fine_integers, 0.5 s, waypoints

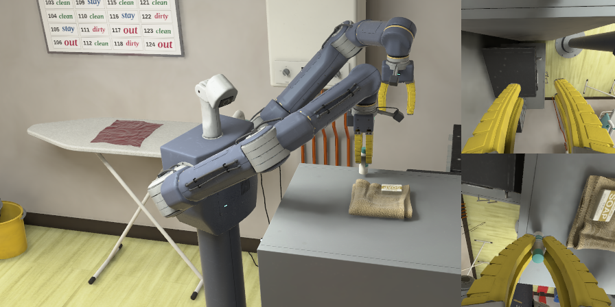R 524 78 57, 0 0 -100, 42 -91 0, 10. L 520 289 127, 0 0 -100, -90 -43 0, 60. Camera 1334 -1443 946, -59 68 -44, 78 62 -8
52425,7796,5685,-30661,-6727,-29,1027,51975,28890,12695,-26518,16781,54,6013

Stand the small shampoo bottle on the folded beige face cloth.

52660,7631,10990,-30681,-6734,-36,657,51971,28889,12702,-26517,16783,50,5911
